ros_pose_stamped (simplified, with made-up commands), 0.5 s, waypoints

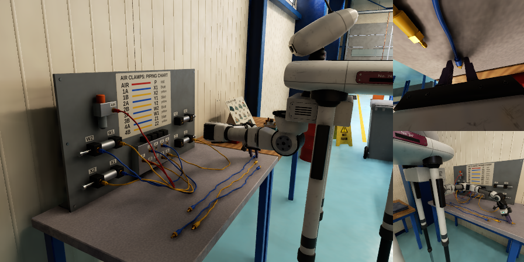R 523 -533 879, -2 -49 -87, 100 -4 0, 26. Base. Camera 63 1070 1443, 46 -85 -24, -88 -48 1
pose: {position: {x: 0.5232, y: -0.5332, z: 0.8794}, orientation: {x: 0.696, y: 0.672, z: -0.181, w: 0.175}}
gripper: {position: 0.0264}
base: {forward: 0.0000, left: 0.0000, turn_left: 0.000}

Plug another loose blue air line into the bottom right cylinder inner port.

pose: {position: {x: 0.5230, y: -0.5331, z: 0.8756}, orientation: {x: 0.696, y: 0.672, z: -0.182, w: 0.176}}
gripper: {position: 0.0004}
base: {forward: 0.0003, left: 0.0005, turn_left: 0.000}
